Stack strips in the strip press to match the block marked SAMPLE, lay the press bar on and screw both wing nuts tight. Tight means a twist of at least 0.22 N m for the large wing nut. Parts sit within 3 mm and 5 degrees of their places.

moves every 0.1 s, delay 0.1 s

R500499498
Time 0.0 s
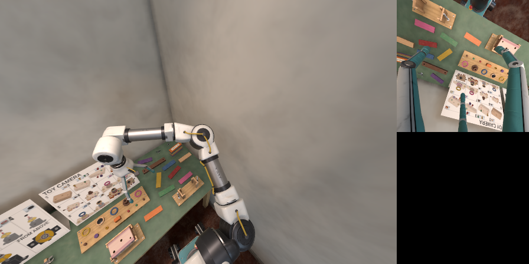C548 R417668315500600500418500443175t500404700i583548700m417548700e501607340 E465548

E510507
E535523
E566543
E590557
E594560
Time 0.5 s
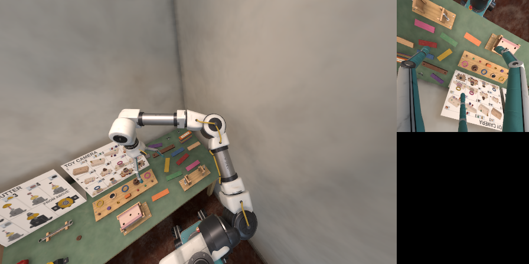C553 R427667325500600500412500452175t500404700i583548700m417548700e514606340 E471552

E576548
hold
hold
hold
R499499499
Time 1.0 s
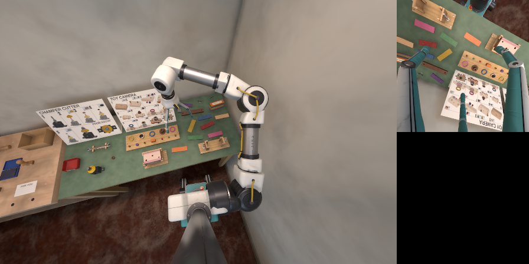C566 R465663349500600500401500486175t500404700i583548700m417548700e552602333 E492565

hold
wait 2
R499502501500494500500t500505500i496498500m504498500
R500506504500486500500t500510500i491495500m509495500
R501511508500476500500t500512500i490494500m510494500
R502515511500469500500t500511500i491494500m509495500
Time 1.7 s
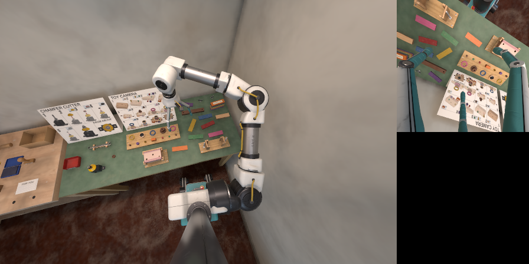C566 R466664351500600500403500477163t500412700i576544700m424544700e552603333 E492566

R502518513500463500500t500511500i491495500m509495500
R503520515501460500500t500511500i490495500m509495500
R503521515501458500500t500511500i490495500m509495500
R503520515501457500500t500511500i491494500m509494500
R502520515500457500500t500511500i491494500m510494500
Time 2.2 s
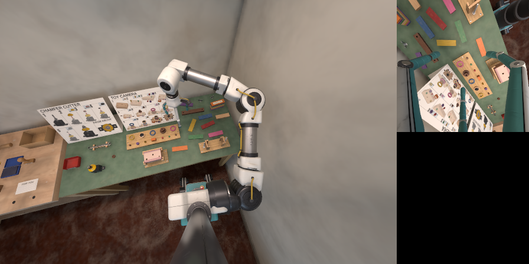C566 R467672357500600500431500428128t500430700i561535700m438536700e553610336 E492566

R502520516500457500500t500511500i490494500m510494500
R502521515500458500500t500511500i490495500m510495500
R503520515501457500500t500511500i490495500m510495500
R503520515501457500500t500511500i490494500m510494500
R503520515501457500500t500512500i490494500m510494500
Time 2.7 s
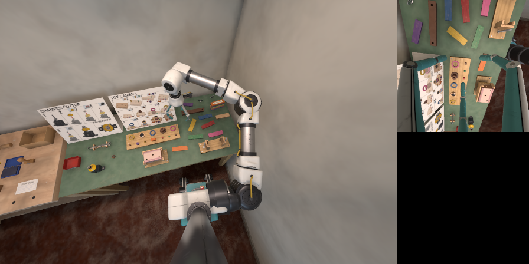C566 R469682365500600500489500401092t500449700i546527700m454527700e553619339 E492566

R502520516501458500500t500504499i496497499m504497499
R502521515500458500500t500517497i479488496m521488496
R503520515500457500500t500502500i497498500m503498500
R503521515500457500500t500511499i487493498m513492498
R503520515501457500500t500493502i508505502m493504502
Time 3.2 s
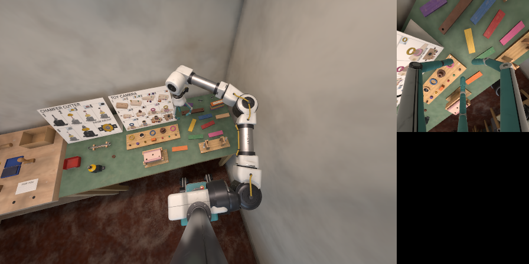C566 R470691372500600499552499414058t500463699i530517698m470517698e553626341 E492566

R503520515501458500500t500495501
R502519515501459500500
R502518514501461500500m497502500
R501515511500468500500
R501511508500476500500
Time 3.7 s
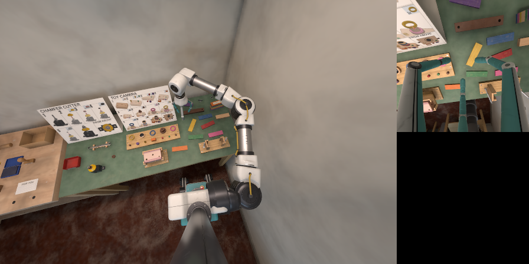C566 R472700379500600500592500460070t500459700i536521700m465520699e553633343 E492566

R501506504500485500500
R500503502501491500500
hold
hold
hold
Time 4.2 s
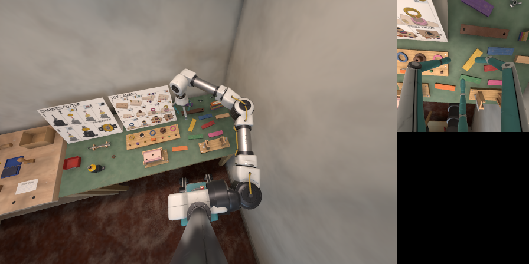C566 R472703381500600500598500478070t500459700i536521700m464521699e553635343 E492566

hold
hold
R499498498
R498498497
hold
R499498498
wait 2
B501503504
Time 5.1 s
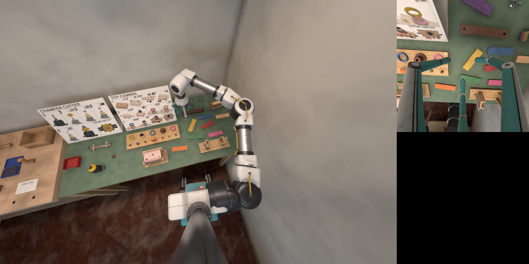C566 R472703381500600500598500478070t500459700i536521700m464521699e553635343 E492566

B504512514
B507524529
R493500499 B511537545
B513548558
B515556567
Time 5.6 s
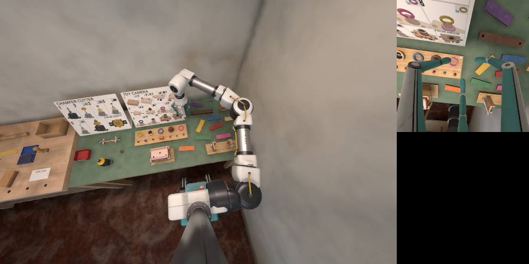C566 R468702380499600500598501478070t500459700i536521700m464521699e550635341 E492566

B516559572
B516559573
B515556570
B514550563
B512542553
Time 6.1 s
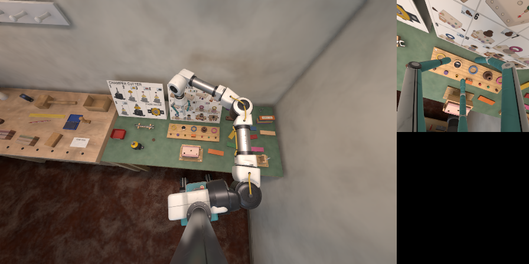C566 R471703380501600500598499478070t500458700i536521700m464521699e557635341 E492566

B509532541
B506519525
B502507510
hold
hold
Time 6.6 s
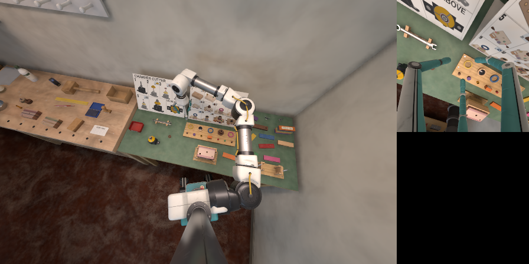C566 R475703381501600500598499478070t500458700i536521700m464521699e558635343 E492566

hold
hold
hold
hold
hold
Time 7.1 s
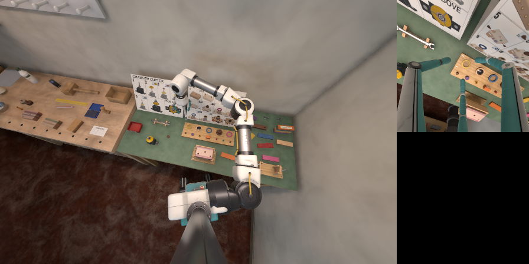C566 R472703381500600500598500478070t500458700i536521700m464521699e553635343 E492566

hold
hold
R511499496500503500500
R523500494500507500500
R542500491500512500500
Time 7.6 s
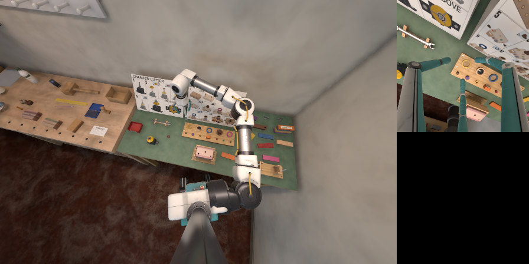C566 R474703380500600500597500477070t500458700i536521700m464521699e554635343 E492566

R556501488500515500500
R567501486500518500500
R572501485500520500500
R574501484500521500500
R574501484499521499500
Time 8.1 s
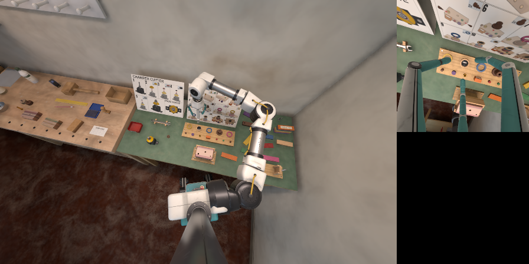C566 R500704376500600501588501453070t500458700i536521700m464521699e578636338 E492566

R574502484499521499500
R574502484499521499500e560503463
R574502484499521500500e559503458
R574501484499521500500
R574501484499521500500
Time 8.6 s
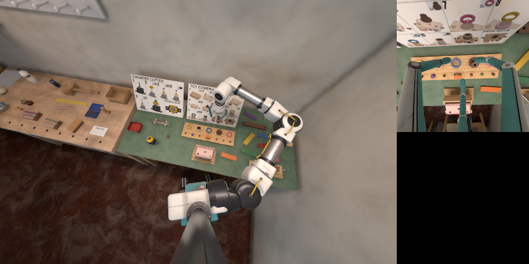C566 R529705370500600501571501430070t500458700i536521700m464521699e605637323 E492566

R574501484500521499500
R574501484500521499500
R574501484500521499500
R574502484499520499500
R575502484499520499500
